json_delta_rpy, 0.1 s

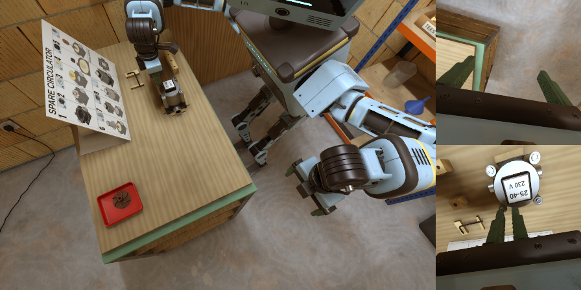R 511 -134 168, 0 0 -100, 7 100 0, 14. L 306 462 233, 0 0 -100, 0 100 0, 110. Base. Camera 588 471 838, -21 -36 -91, -89 46 3

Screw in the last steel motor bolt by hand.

{}
